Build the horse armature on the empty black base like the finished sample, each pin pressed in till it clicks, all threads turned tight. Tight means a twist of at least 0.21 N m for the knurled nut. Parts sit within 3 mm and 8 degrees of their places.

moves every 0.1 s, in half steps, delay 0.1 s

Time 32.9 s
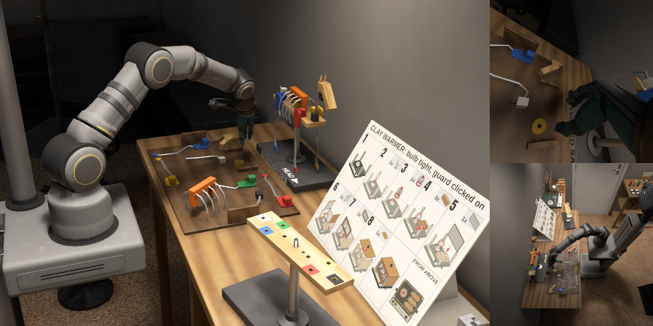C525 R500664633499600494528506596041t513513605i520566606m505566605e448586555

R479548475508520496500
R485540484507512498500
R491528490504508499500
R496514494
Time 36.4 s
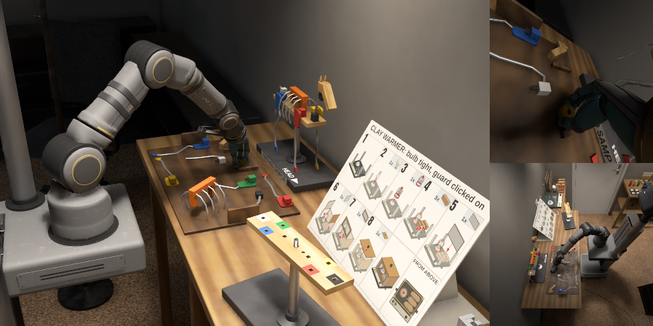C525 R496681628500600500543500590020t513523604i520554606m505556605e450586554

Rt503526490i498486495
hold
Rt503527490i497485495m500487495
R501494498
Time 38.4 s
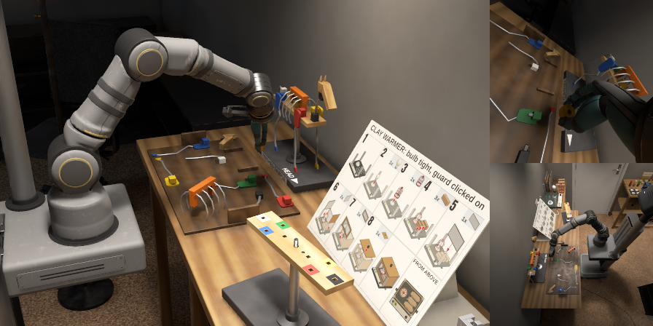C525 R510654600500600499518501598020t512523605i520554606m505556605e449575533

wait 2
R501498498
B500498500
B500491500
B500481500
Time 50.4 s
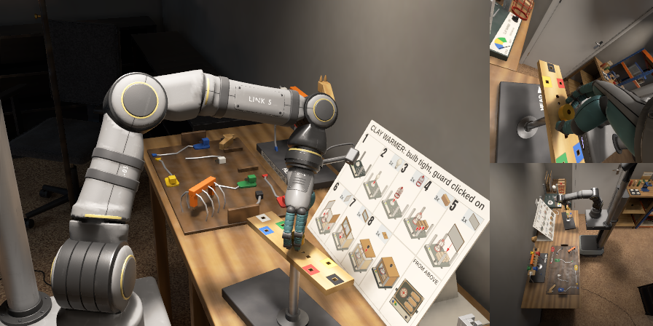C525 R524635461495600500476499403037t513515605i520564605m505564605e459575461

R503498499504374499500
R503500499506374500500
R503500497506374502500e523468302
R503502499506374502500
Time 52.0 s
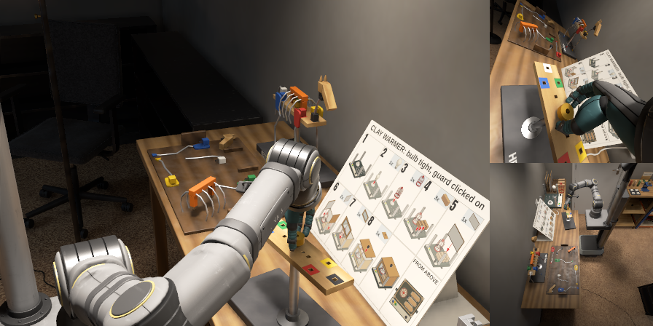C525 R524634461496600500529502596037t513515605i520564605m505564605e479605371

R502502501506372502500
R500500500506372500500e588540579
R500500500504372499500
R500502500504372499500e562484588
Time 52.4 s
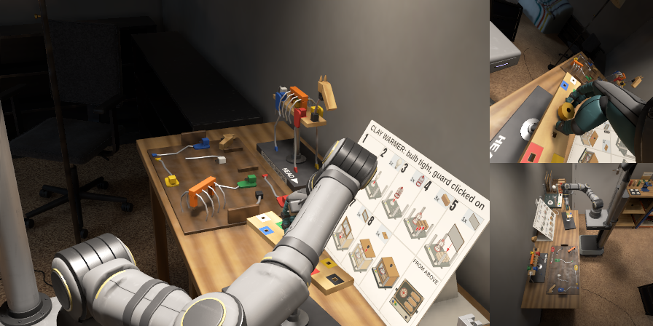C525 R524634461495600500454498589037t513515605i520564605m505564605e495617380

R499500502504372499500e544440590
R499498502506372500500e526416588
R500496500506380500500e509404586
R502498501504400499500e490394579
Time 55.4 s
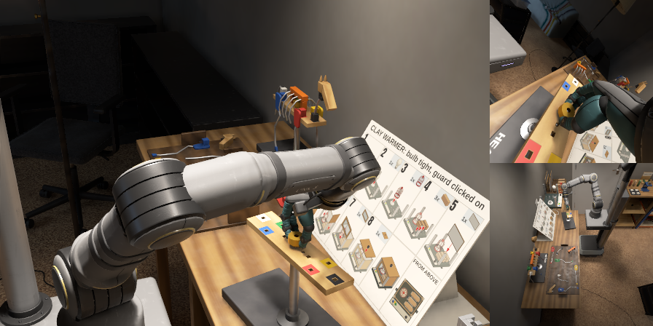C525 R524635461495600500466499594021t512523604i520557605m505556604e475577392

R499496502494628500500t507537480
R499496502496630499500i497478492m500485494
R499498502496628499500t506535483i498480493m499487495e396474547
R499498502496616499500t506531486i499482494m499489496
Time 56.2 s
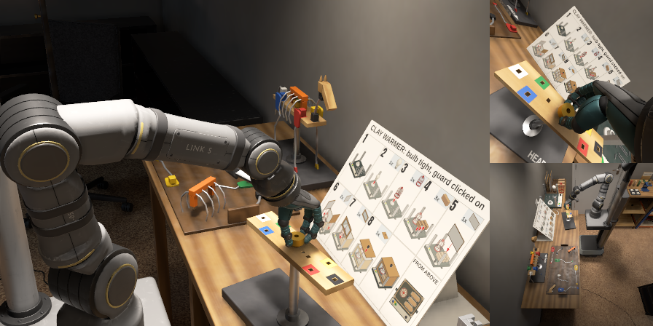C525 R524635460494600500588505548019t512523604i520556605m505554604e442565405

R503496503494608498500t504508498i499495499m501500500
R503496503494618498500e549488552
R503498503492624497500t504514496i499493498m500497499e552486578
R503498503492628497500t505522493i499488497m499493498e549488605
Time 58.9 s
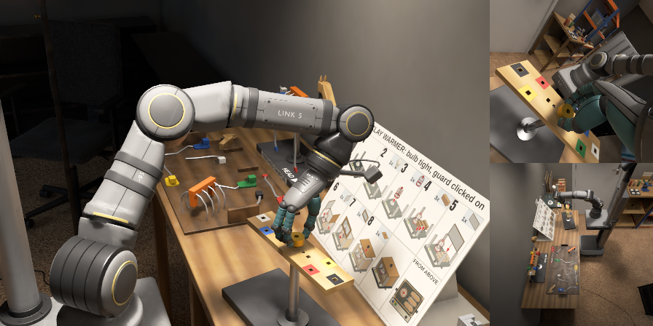C525 R524635461496600500417496444026t513520605i520559606m505558605e470580463

Rt500495500
hold
Rm501501500
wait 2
R501498498500490500500
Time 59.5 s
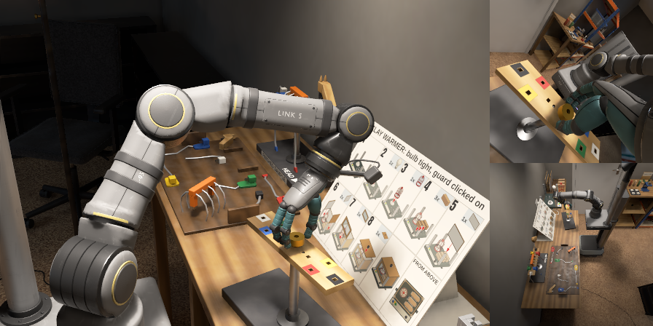C525 R524635461496600500417496444036t513515605i520564606m505563605e470580463

R501498498502470501500
R501500498502442501500
R501500498504410499500e452468485
R502500501504388499500
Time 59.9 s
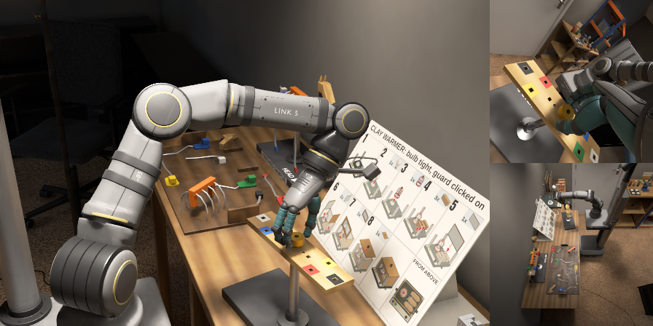C525 R524635461495600500426497432036t513515605i520564606m506563605e468580463

R501498498506376500500e432444446
R501498498504374499500
R501498498504372499500e447438394
R503500499504372499500
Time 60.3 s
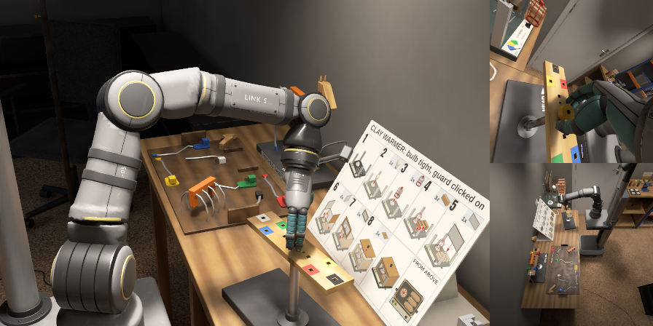C525 R524635461495600500488500401036t513515605i520564606m506563605e457571455

R503500499506374500500
R503500499506374500500e510474321
R503500499506374500500
R504498499506374500500
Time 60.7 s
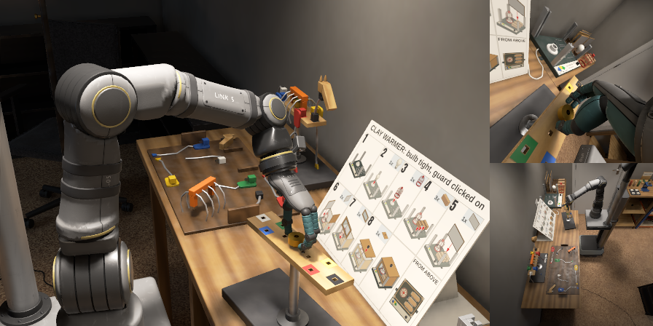C525 R524635461495600500561503421036t513515605i520564606m506563605e453562430

R503498499507374498500
R503498499507374498500e520558339
R503498499507374498500
R503498499504374499500
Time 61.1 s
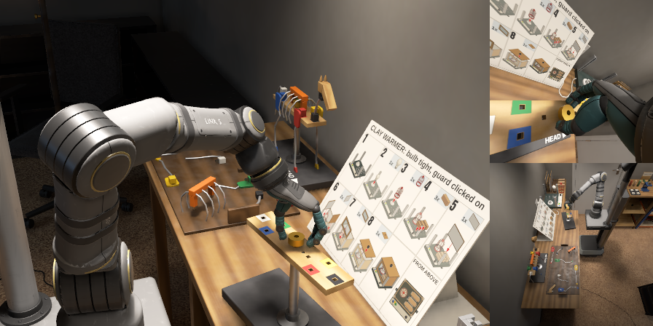C525 R524635461495600500599505486036t513515605i520564606m506563605e458568398

R503500499504374499500
R503502497504374499500
R503502497506374500500
R503502499506372502500e597640454
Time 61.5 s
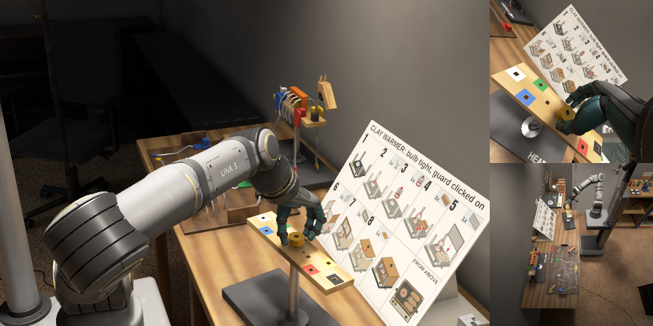C525 R524634461496600500581504558036t513515605i520564606m506563605e466585377

R502502501506372502500
R502502501504372499500
R502502501504372499500e600586542
R500502500504372499500
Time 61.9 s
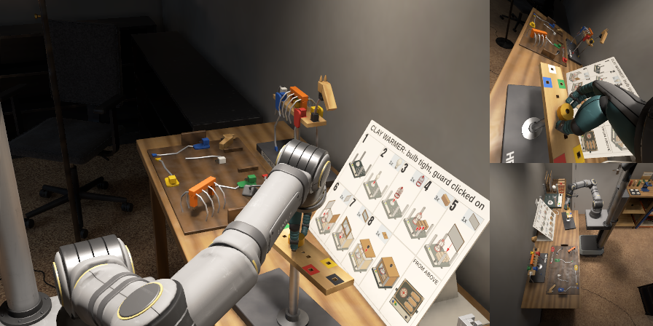C525 R524634461495600500518501598036t513515605i520564606m506563605e482608372

R502502501506372500500
R502500501506372500500
R500500500506372500500e567492592
R499500502504372499500e549454594
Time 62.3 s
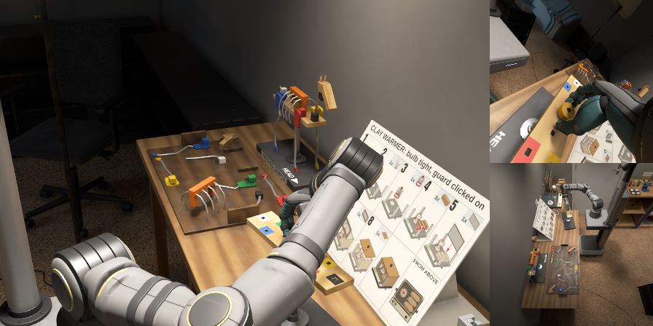C525 R524635461495600500444497583036t513515605i520564606m506563605e498617384

R500498500504372499500e529424591
R500496500504382499500e509402588
R500496500504402499500e487390578
R500498500503432499500e473398563
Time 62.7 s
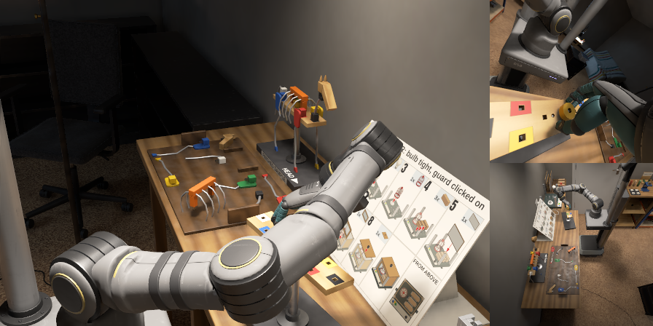C525 R524635461495600500402495520036t513515605i520564606m506563605e505607400

R501498498503464499500e475430540
R501500498
hold
hold
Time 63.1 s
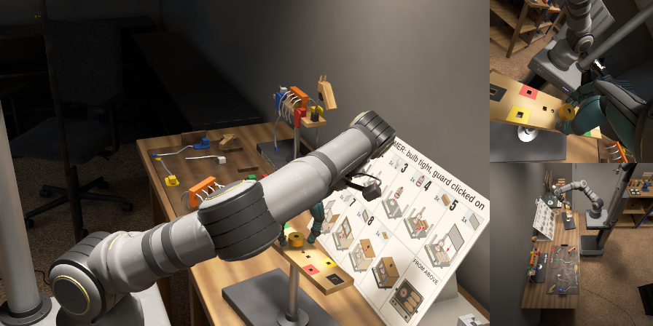C525 R524635461495600500401495490036t513515605i520564606m506563605e501593408

Rt500503500i500496500m500497500
Rt500506500i500493500m500495500
Ri500493500m500495500
Rt500505500i500494500m500495500
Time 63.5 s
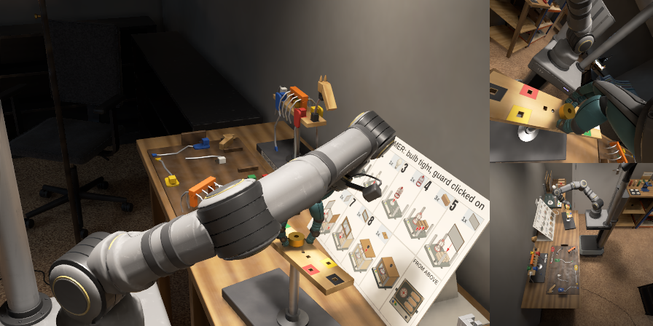C525 R524635461495600500401495490029t513519605i520559606m506560605e501593408

Rt500502500i500497499m500497500
Rt500512497i499492498m499494498
R502500501t502526490i498485495m499487494
Rt504536482i497480492m499482491
R502500501500502500500t504532484i497481493m499483492
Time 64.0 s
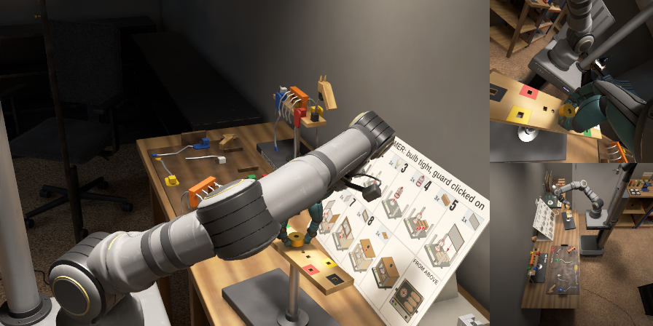C525 R524635461495600500401495490021t513524604i520556606m505557605e501593408

R500498500498518499500t504533483i497481492m499482492
R499498502498542499500i497480492
R499498502496576499500t503530486i498482494m501484493
R499498502496604499500t501524490i499485495m501487495
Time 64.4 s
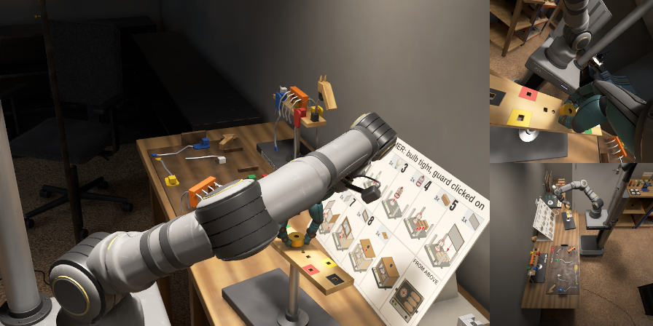C525 R524635461496600500400496500019t514525604i519556605m503557605e500593407

R502498501496620501500t499520492i499488496m501490496
R502498501496626501500t499517494i498490497m500492497
R502498501496628501500t498509497i498494498m500496498
R502498501496628501500t498508498
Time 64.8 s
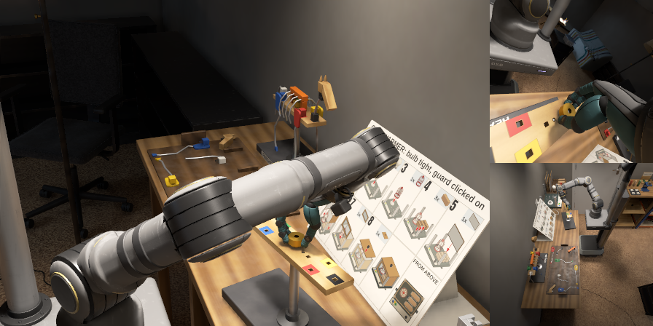C525 R524635461496600500421497561020t514524604i521556605m505557605e490586397

R502498501496628499500t498512497i499493498m500494498
R502496501496628499500t500520493i498489497m500491497
R504496501494628500500t502531486i497484494m500486494
R504496501494626500500
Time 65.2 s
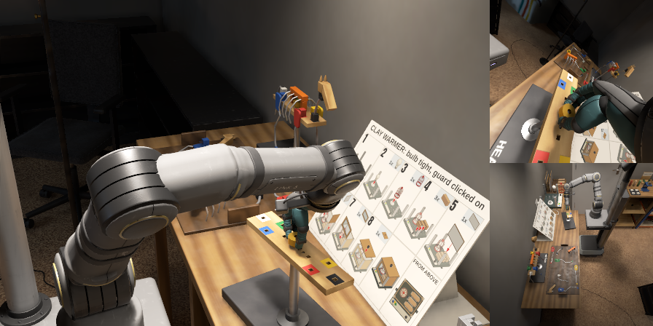C525 R524635461496600500487500599021t513523604i521555605m505557605e468574393

R504498501494624500500i497483494m499484494
R504498499494622498500t502530487i498484495m499485495
R504496499496612499500t502528488i498485495m499486495e424482545
R504498499496600499500t501525491i498487496m499488496e452490527
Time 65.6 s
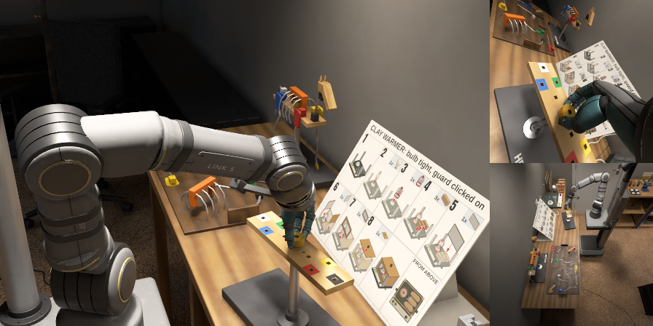C525 R524635461495600499559503581020t513523604i520554605m505556605e448566401

R503498499496590501500t501519494i498491497m500491497
R503498499496592501500t500514496i499493498m500494498
R505496498496598499500t499507498i499497499m500497499
R505496498496608499500t500506498
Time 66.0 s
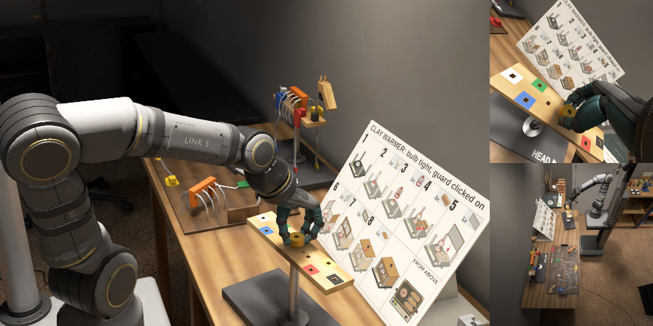C525 R524635461494600499593505536021t513523604i520554605m506556605e442565405

R504496499494618498500t500508498i499496499e547488551
R503498499494626498500t501514496i499493498m500494498e552486578
R503498499494628498500t502522493i498490497m500491497
R501498498494628498500t503530488i498486496m500486495
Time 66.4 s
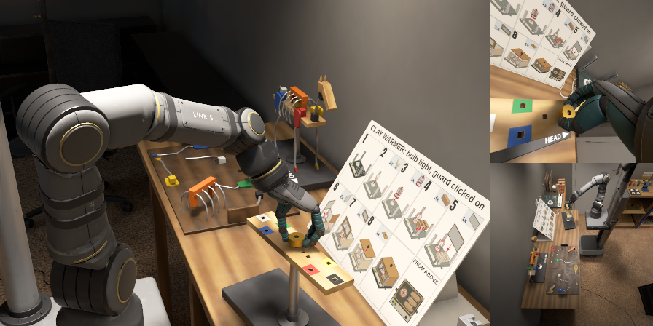C525 R524635461494600500595505469022t512522604i520554605m505557605e450563412

R501498498494628500500m499487495e511508657
R501496498494628500500t503528489i498487496
R501496498494628498500t503524492i498490497m499489496
R501496498494626498500t502519494i498492497m500491497e529554636
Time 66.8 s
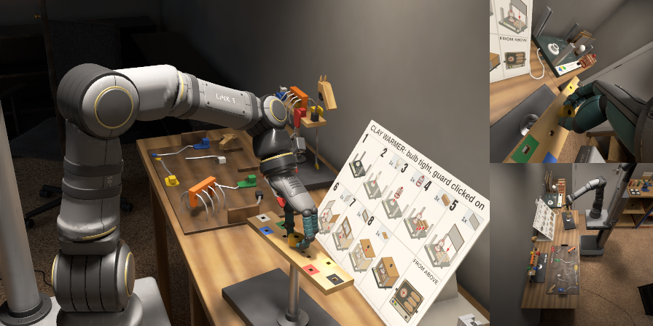C525 R524635461495600500545502411020t512523604i521554605m505556605e453564437

R501498498494626500500t502514496i498494498m500493497
R501498498496626501500t501510498i498495499m500495498e565558579
R498498499496626501500t501508498i499496499m500496498
R498498499496616501500t501505499i499496499m500496499
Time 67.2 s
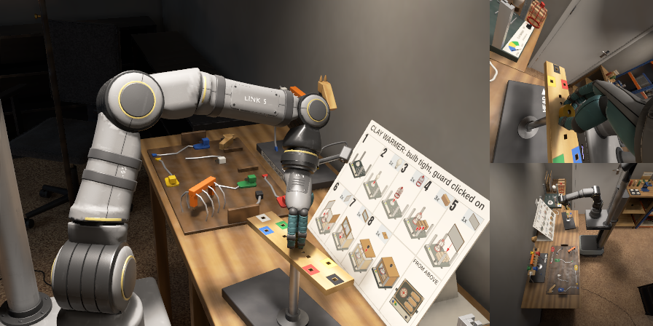C525 R524635461496600500470498405021t512523604i520555606m505557606e460574459

R498498499496596501500t501504499i499496499m500496499e553534517
R500498500497568501500t501506499
R500498500499536502500t501509498i498494499m500494498
Rt501511497i498493498m500493497
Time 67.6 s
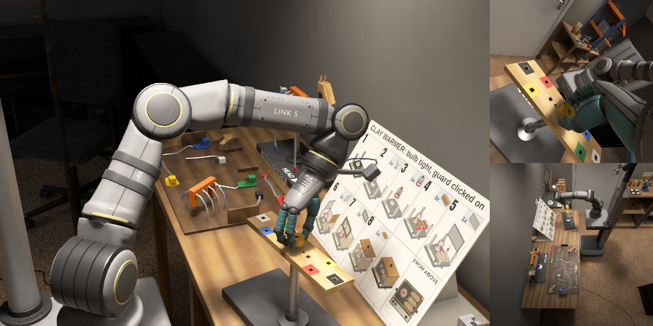C525 R524635461496600500419496442022t513523605i521556606m506558606e470581463

hold
Rt501509498i499493498
Rt501510497
Rt500506499i499496499m500496499
Rt500501500i499500500m500499500
Rt500499500i500501500m500501500
Rt500499500i500502500m500502500
Rt500498500i500502500m500502500
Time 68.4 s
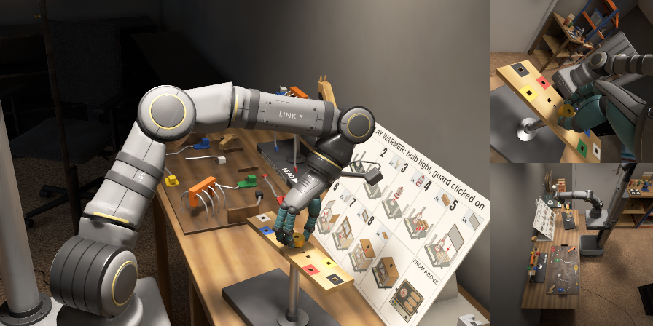C525 R524635461495600500417496445023t514522605i520557606m506558606e471581463

Rt500497500i499502500m500503500
Rt500493500i499508499m500505499
Rt499495500
Ri500504499m499502499
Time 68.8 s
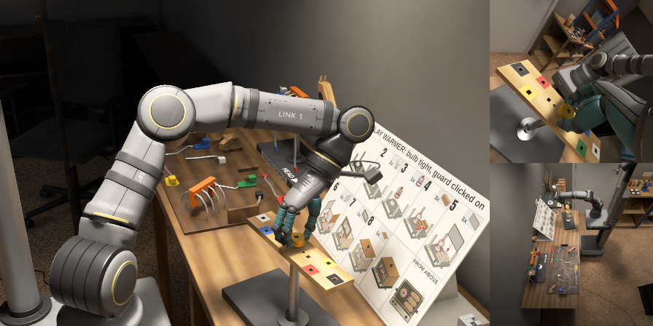C525 R524635461495600500417496444033t514517605i520563606m506563606e471581463

hold
R501498498500490500500i500498500
R501498498503470499500
R501500498504442499500
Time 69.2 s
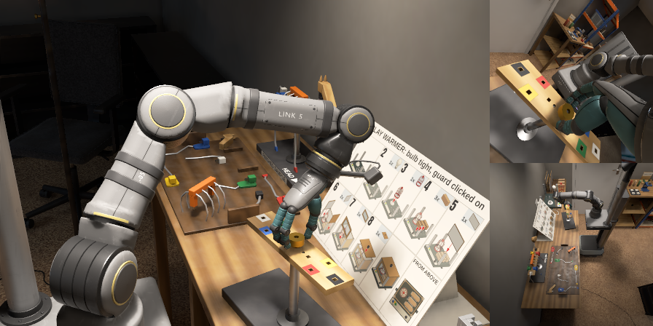C525 R524635461495600500418496443036t513516605i520565605m505564605e470581463

R501500498504410499500e453466483
R501500498504388499500
R501498498504376499500e432444446
R501498498504374499500
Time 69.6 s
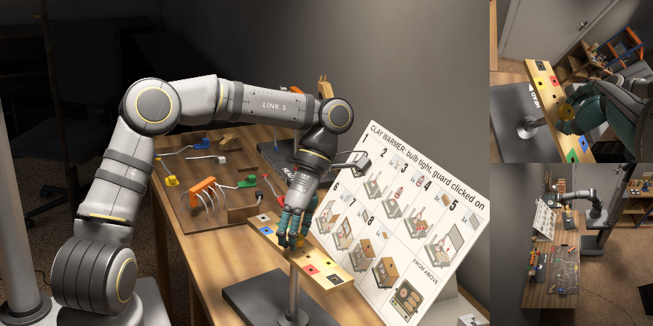C525 R524635461495600500452498412036t513515605i520563605m505564605e463576461

R503498499504374499500e446440397
R503500499506374500500
R503500499506372500500
R503500499506372500500
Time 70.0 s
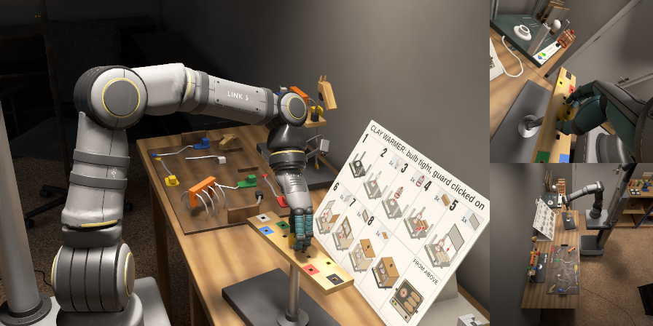C525 R524635461495600500526501403036t513515605i520563605m505564605e453566445

R503500499504374499500e524496311
R503500499504374499500
R503498499507374498500e517540330
R502498501506374500500
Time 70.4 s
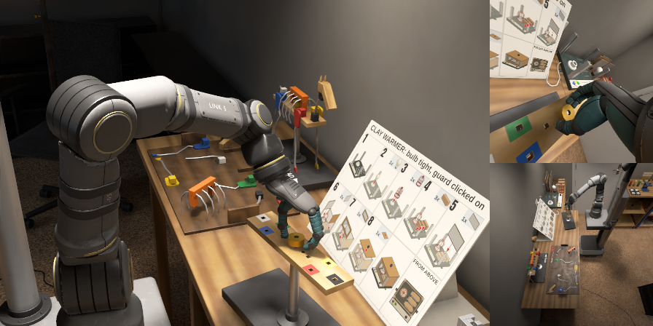C525 R524635461495600499586504450036t513515605i520563605m505564605e456563413

R503498499506374500500
R503500499506374500500
R503500497506374500500
R503500497506374500500
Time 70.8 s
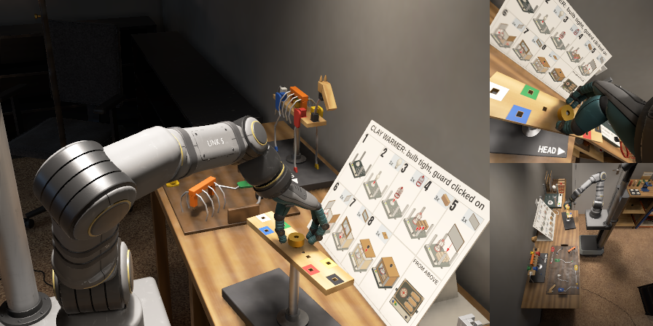C525 R524635461495600500597505524036t513515605i520563605m505564605e460575386

R503500499506374500500
R503502499504372499500
R502502501504372499500e600626487
R502502501504372499500
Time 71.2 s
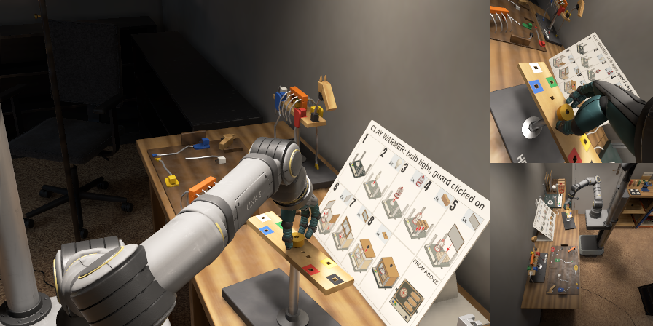C525 R524635461495600500553503584036t513515605i520563605m505564605e473598371

R502502501506372500500
R502502501506372500500e596564563
R500502500506372500500
R500502500504372499500
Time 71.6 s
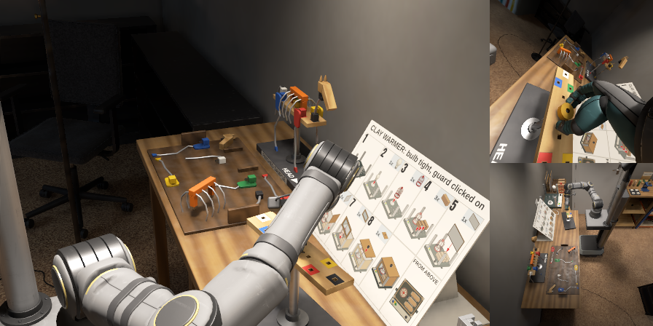C525 R524635461495600500479499598036t513515605i520563605m505564605e491614377

R500500500504372499500e567492592
R499500502504372499500e549452594
R500498500504372499500e530422594
R500496500504382499500e509404586
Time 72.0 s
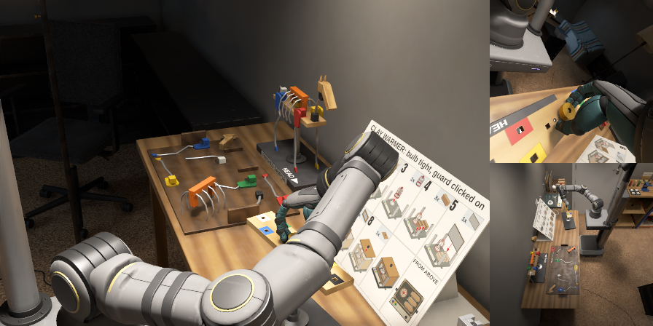C525 R524635461495600500417496555036t513515605i520563605m505564605e503615392

R500496500504402499500e489392579
R500496500503432499500e476400561
R501500498503464499500e475428540
hold
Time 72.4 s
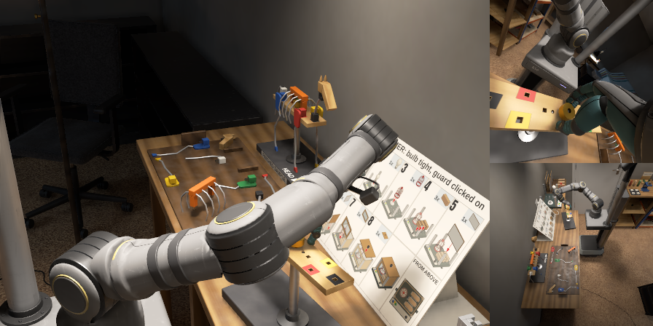C525 R524635461495600500400495496036t513515605i520563605m505564605e503598406

hold
hold
hold
Rt500505500i500495500m500496500
hold
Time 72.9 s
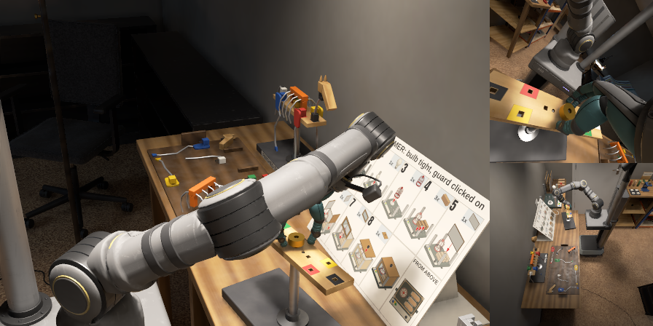C525 R524635461495600500401495490036t513515605i520563605m505564605e501593408

Rt500505500i500495500m500496500
Rt500505500i500495500m500496500
Rt500504500m500496500
Rt500500499i501500500m500496500
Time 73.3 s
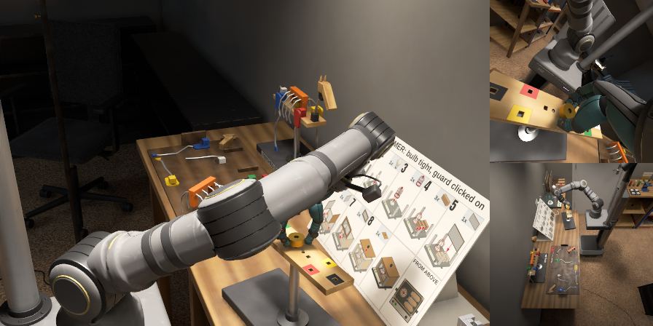C525 R524635461495600500401495490026t513521605i520558605m505559605e501593408

Rt502520494i499491497m500492497
Rt505539481i497480493m499483492
Rt505542477i497478491m499481490
Rt503535482i498480493m499483492
R499498502500510500500t503535481i498479492m500482492
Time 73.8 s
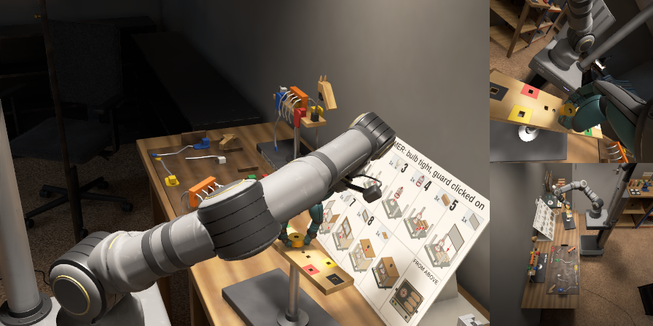C525 R524635460495600500401495490019t515525604i519556605m504557605e501593408

R499498502498530499500
R499498502498558499500t502532484i496483494m501484493
R500498500496590501500t500526489i496486496m501487495
R499498502496612501500t499519493i496490497m501491497
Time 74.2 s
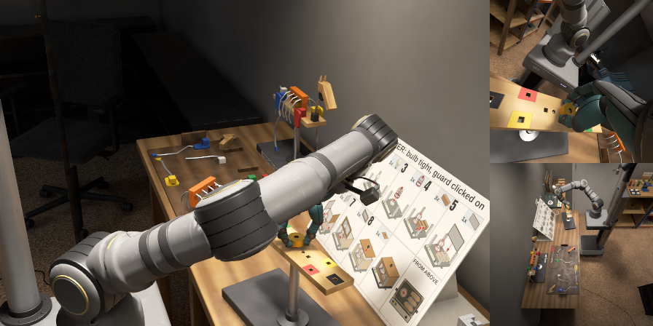C525 R524635461496600500400496505018t515525604i522555605m504557605e499592406

R499498502496624501500t498512496i497493498m500494498
R501498503496628501500t498509497i498495498m500495498
R501498503496628501500t499507498i499496499m500497499
R503498503494628500500t499509498i499495499m500496499
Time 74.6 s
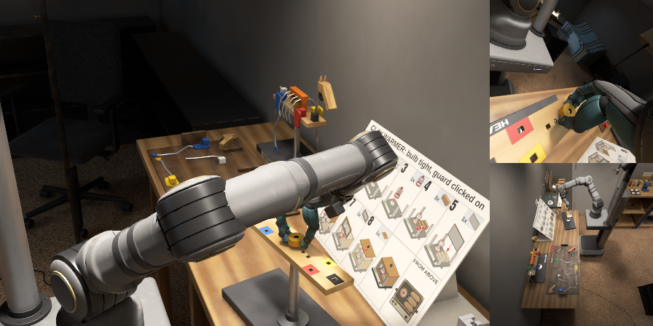C525 R524635460495600500427497568021t513523604i520556605m506557605e488585395

R503498503494628498500t500517495i499492498m499492497
R504498501494628498500t502527489i498487495m499488495
R504498501496628499500t503530488i498486495m499487495e368442535
R504498501496628501500
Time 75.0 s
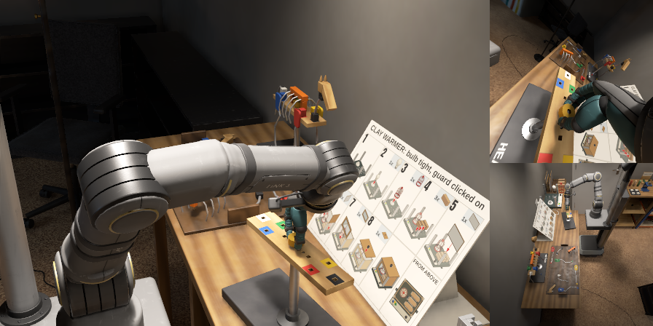C525 R524635461496600499496500600020t513523604i520555605m505556605e466572394

R504496501496628501500
R504498499494622500500t502526490i498489497m500489496
R504498499494608498500t501522493i498491498m500491497e434484546
R504498499496594499500t501518494i498493498m500493497
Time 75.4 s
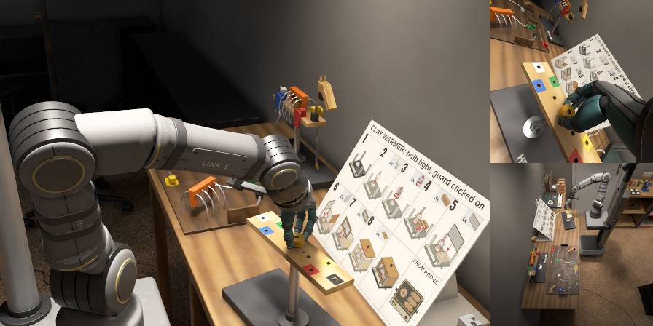C525 R524635461495600499572504569020t513523605i521554605m506556605e443565405

R503498499497588501500t501512497i498495499m499496499
R504498499497594501500t501510497i499497499m499497499
R504498499496602499500t501508498m500497499
R504498499494612498500t501509498i499496499m500496499e544492537
